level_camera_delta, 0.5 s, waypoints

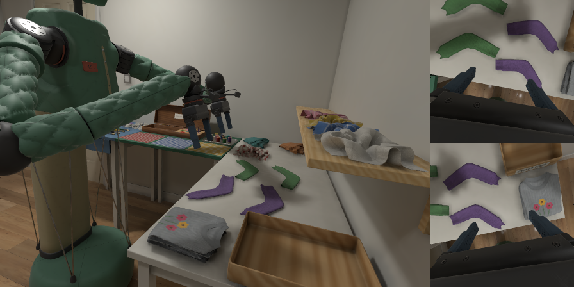R -25 190 752, 32 94 -11, -32 0 -95, 110. L 65 189 1016, 32 94 -11, -32 0 -95, 110. Base. Camera 1213, 2 25 97, 100 -8 0

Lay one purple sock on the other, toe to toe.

R501501500 L501501500 B553491500
